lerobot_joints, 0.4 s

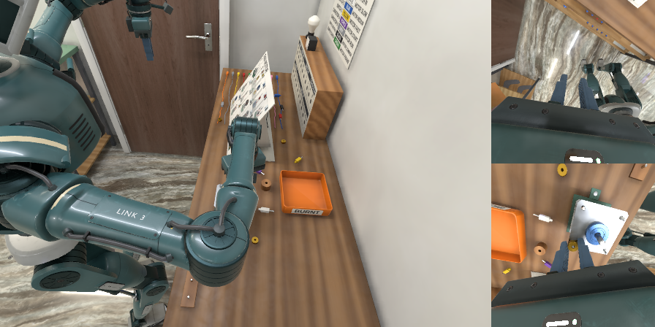R joints 86 46 -91 102 -94 86 151, 462 -198 120, 1 0 -100, -100 8 -1, 19. L joints 123 68 -95 116 -67 107 35, 360 299 324, 1 -1 -100, -27 -96 0, 23. Torso joints 439. Base. Camera 221 -582 687, 37 58 -72, 87 -48 7
{"right_j1.pos": 85.8, "right_j2.pos": 46.0, "right_j3.pos": -91.0, "right_j4.pos": 102.5, "right_j5.pos": -94.0, "right_j6.pos": 86.3, "right_j7.pos": 151.3, "right_grip.pos": 17, "left_j1.pos": 123.3, "left_j2.pos": 68.1, "left_j3.pos": -95.5, "left_j4.pos": 115.9, "left_j5.pos": -67.3, "left_j6.pos": 106.5, "left_j7.pos": 34.9, "left_grip.pos": 21, "t1.pos": 439.1, "forward.pos": 0.0, "left.pos": 0.0, "turn_left.pos": 0.0}

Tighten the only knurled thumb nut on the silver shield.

{"right_j1.pos": 85.2, "right_j2.pos": 46.0, "right_j3.pos": -90.4, "right_j4.pos": 102.5, "right_j5.pos": -94.3, "right_j6.pos": 86.7, "right_j7.pos": 168.2, "right_grip.pos": 7, "left_j1.pos": 123.3, "left_j2.pos": 68.1, "left_j3.pos": -95.5, "left_j4.pos": 115.9, "left_j5.pos": -67.3, "left_j6.pos": 106.5, "left_j7.pos": 35.0, "left_grip.pos": 21, "t1.pos": 439.1, "forward.pos": 0.0, "left.pos": 0.0, "turn_left.pos": 0.0}
